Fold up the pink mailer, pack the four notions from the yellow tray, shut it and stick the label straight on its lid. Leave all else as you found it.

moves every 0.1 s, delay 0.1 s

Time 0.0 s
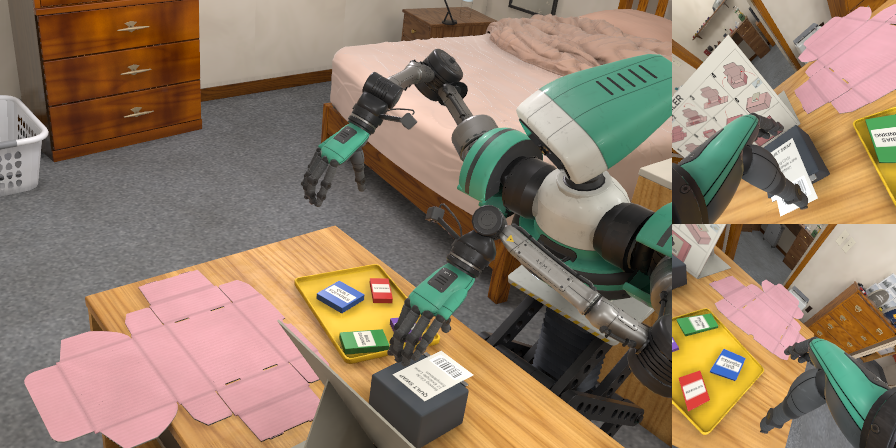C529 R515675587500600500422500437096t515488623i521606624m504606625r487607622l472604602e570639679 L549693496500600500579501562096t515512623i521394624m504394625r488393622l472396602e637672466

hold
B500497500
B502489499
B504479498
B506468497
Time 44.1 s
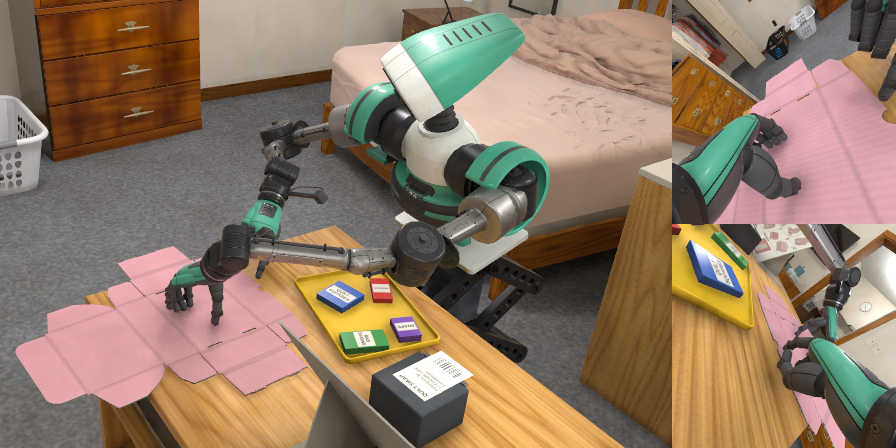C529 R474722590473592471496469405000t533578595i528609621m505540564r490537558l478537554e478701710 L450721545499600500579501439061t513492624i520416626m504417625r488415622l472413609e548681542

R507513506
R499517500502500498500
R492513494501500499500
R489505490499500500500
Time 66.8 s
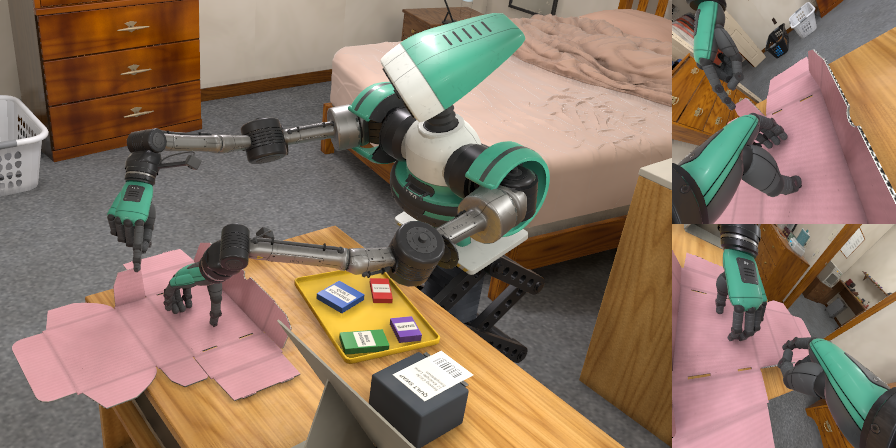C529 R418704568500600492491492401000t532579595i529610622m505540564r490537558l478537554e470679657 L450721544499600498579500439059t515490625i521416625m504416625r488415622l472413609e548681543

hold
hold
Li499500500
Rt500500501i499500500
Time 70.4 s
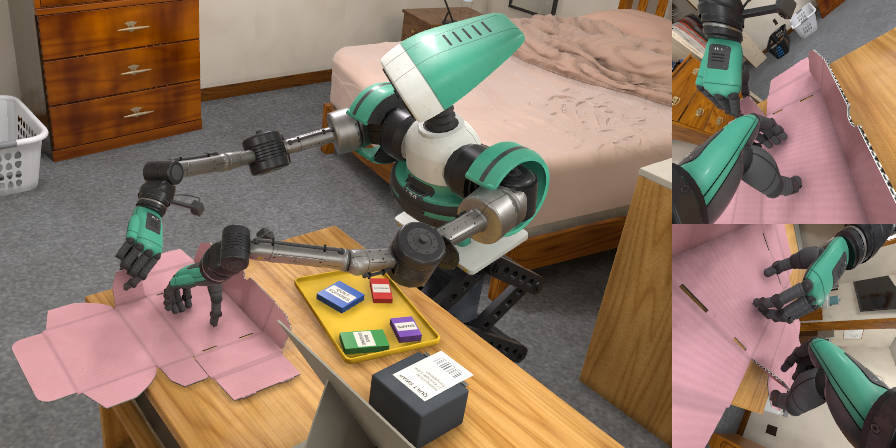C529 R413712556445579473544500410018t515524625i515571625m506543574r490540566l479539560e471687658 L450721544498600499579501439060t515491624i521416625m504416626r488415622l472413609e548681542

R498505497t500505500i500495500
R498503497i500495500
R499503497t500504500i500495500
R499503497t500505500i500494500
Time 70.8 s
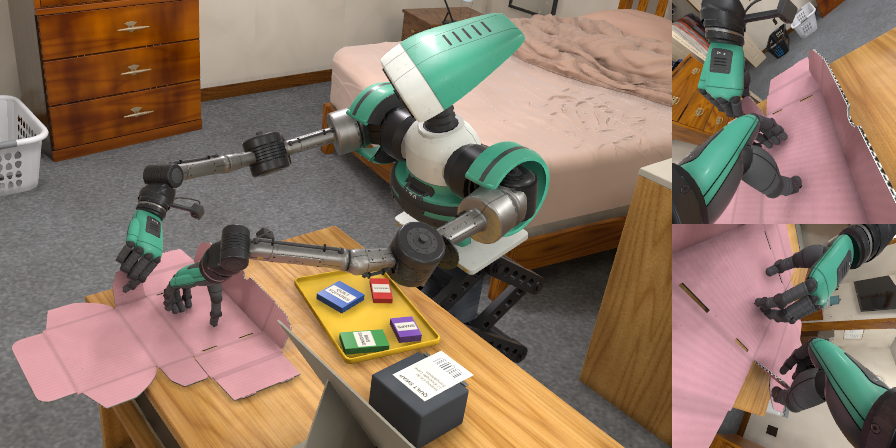C529 R413713555445579473544500410010t515530625i516565626m506543574r490540567l478539560e472688657 L450721544499600498579500439060t515491624i521416625m504416625r488415622l472413609e548681542

R498503497t500504499i500495499r500500499
R498503497t501512496i502488496m500500497r500500497l501500498 Lt505488500
R499502497t499504500i500496500m500501500r500500499l501500500
R499503497t499501501m500500501r500500501
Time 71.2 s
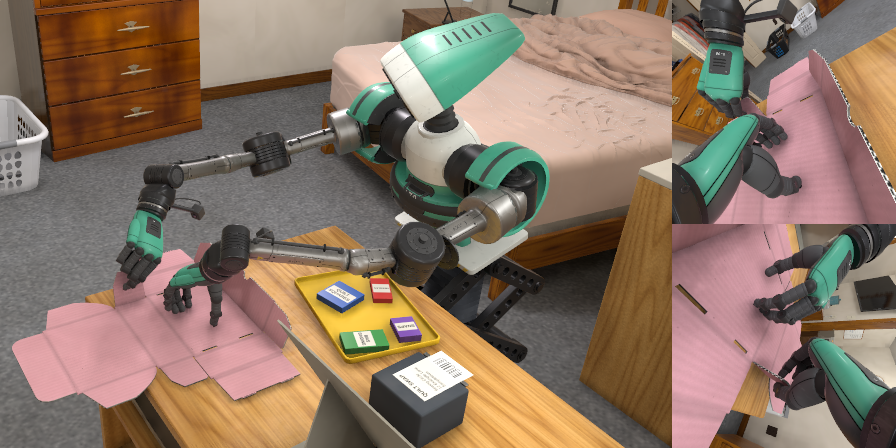C529 R414713555445579473544500410000t516538623i517555623m506543573r490540565l479539559e472688656 L450721544499600498579500439060t515491624i521416625m504416625r488415622l472413609e548681542

R499503497t500499500i500501500m500500501r500500501
R499503497t501514495i502487495m500500497r500501498l500500498 Lm501499500
Rt503523490i504478490m500500497r500500497
Rt503523491i504479491m500500497r500500497l501500497
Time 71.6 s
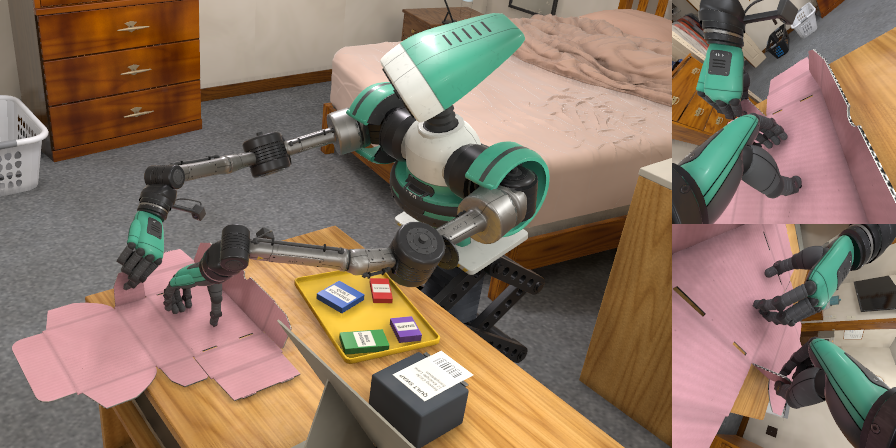C529 R414713554445579473544500410000t515540623i517554624m506544572r490541565l479539558e472688656 L450721544499600498579500439060t515491624i521416625m504415625r488415622l472413609e548681542

R498503498t503521491m500500497r500500497l501500497
Rm500500497r500500497 Lt504488500i499500500
Ri504480490m500500497r500500497l500500498
Rm500500497r500500497l500500498 Lm499500500
hold
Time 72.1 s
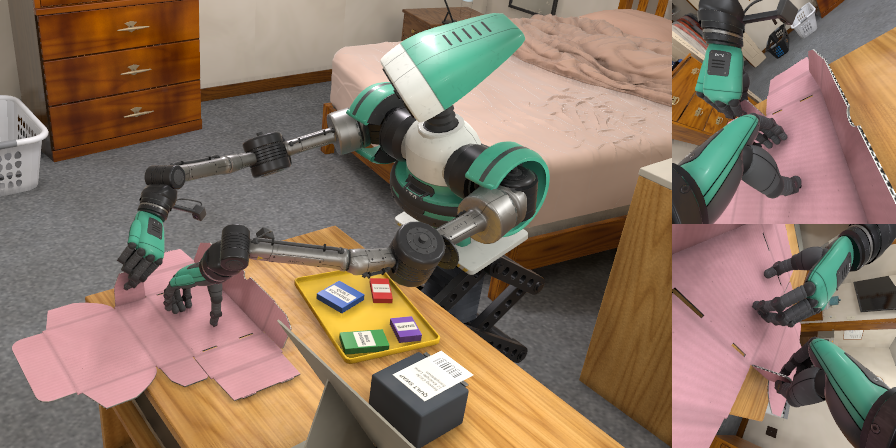C529 R415713554445579473544500410000t515540623i517553624m507544568r490540560l479539555e472688656 L450721544499600498579500439060t515491624i521416625m505415625r488415622l472413609e548681542

Rm500500497r500501497l500501498
hold
Rm500500497l500501498
Lm500500501
R497504499m500501498r499501499l500501499 Li501500501
hold
Lt505488500i501500500
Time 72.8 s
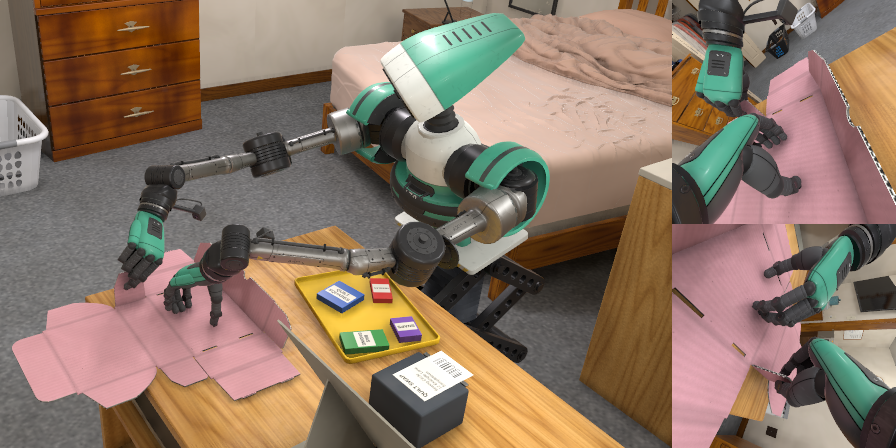C529 R415713554445579473544500410000t515540623i517553624m507544563r490541556l478541551e472688656 L450721544498600499579500439060t515491624i521416625m504415625r488415622l472413609e548681542

Rr500502499
Lm500501500
hold
R500502501
R505497504
R510493508 Li499500500
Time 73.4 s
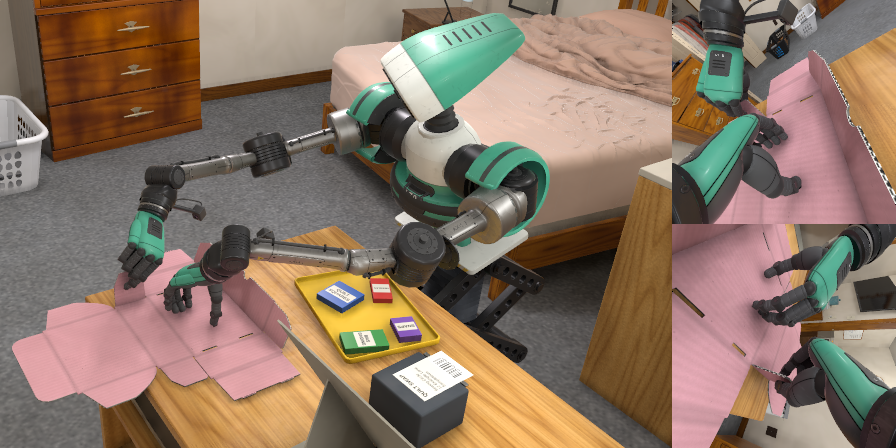C529 R415713554445579473544500410000t515540623i517553624m507545563r490543555l478541551e472688656 L450721544498600499579501439060t515491624i522416626m504416625r488415622l472413609e548681542

R513493510
R516494512 Lm499500500
R519495512
R520499513 Lt501488501
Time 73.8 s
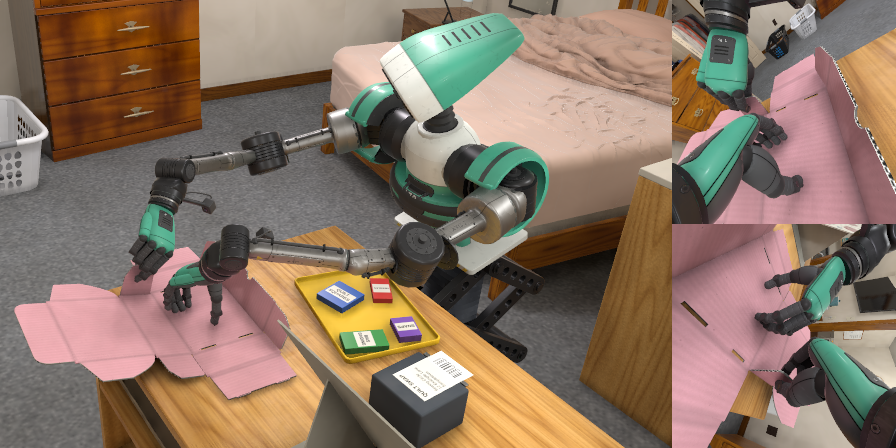C529 R420711558444579473544500410000t515540623i517553624m507545563r490543555l478541551e470690664 L449721544499600499579500439060t519491624i521416625m504416625r488415622l472413609e548681542

R521504513 Lt499489501
R521511513501499499500 Lt498489501
R521519513e499509523 Lt497490500
R515524510t507521491i504479490 Lt496491500
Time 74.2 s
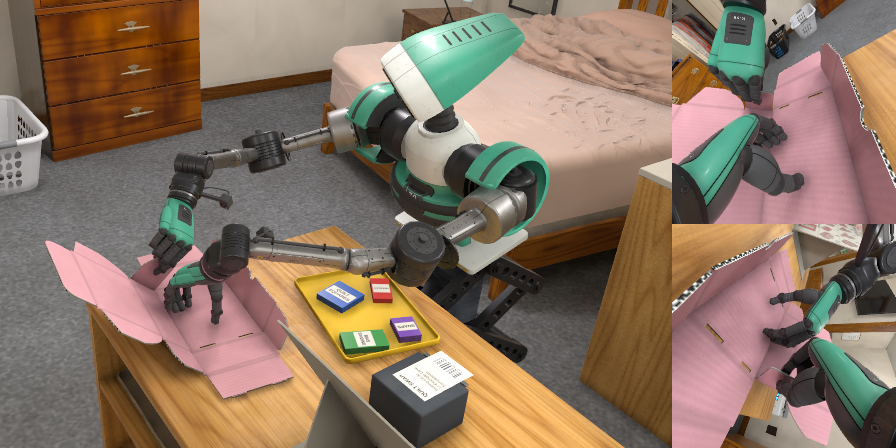C529 R428710564444578472544500410000t512541623i517553624m507545563r490543555l478541551e469693673 L450721545499600499579500439058t519489625i521416625m503416625r488415622l472413609e548681543

R507526504 Lt496492500
R500523499 Lt496492500
R496519498 Lt496493500
Lt496494499
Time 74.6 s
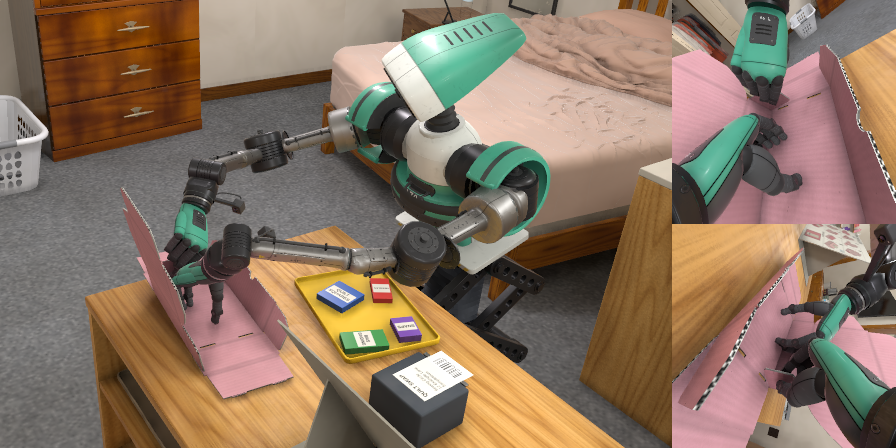C529 R434715567444578472544499410000t513541623i517553624m507545563r490543555l478541551e470696678 L450721545498600499579500439057t517488625i521416625m503416625r488415622l474414609e548682542

Ll497498500
Lt496495500
R494516497t508525488i505476487 Lt496495500l496498500
R494519497t508526488 L496522496t495496500
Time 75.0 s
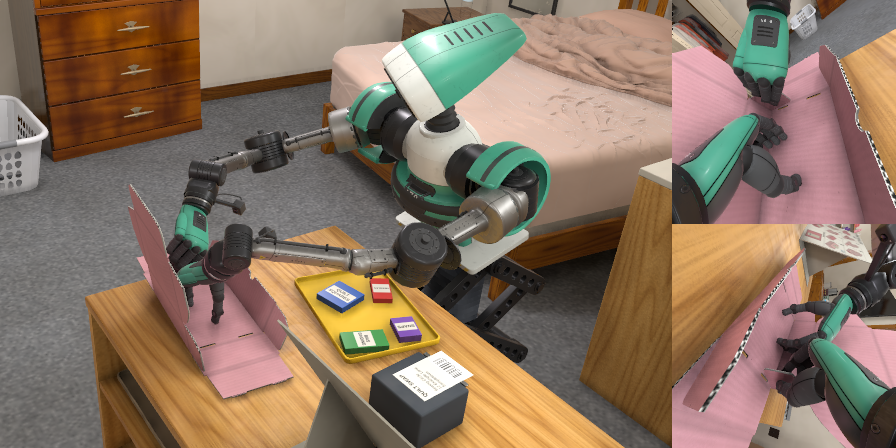C529 R434715567444578472544499410000t513541623i517552624m507545563r490543555l478541551e470696678 L450721545498600499579501439058t516489624i521416625m503416625r488415622l475414609e549682542

R494521497t505526487i505475486 Ll495497500
R494522497
R493523497 Lt496497500l494497499
R492523497 L495523494l494498499
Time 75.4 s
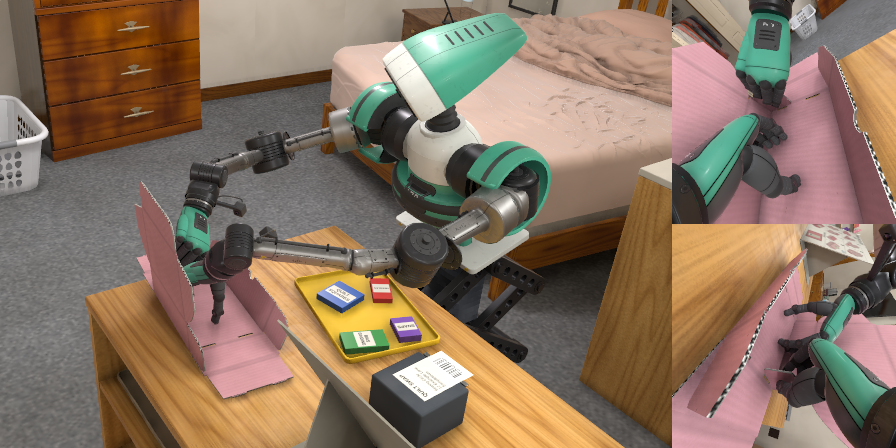C529 R434716567444578471544499410000t513541623i517552624m507545563r490543555l478541551e470697678 L451721545498600499579501439058t515489624i521416625m503416625r488415622l475415610e549682542

Ll493496499
R492522497 Lt497498501l493494499
Lt498499501
Ll493494498
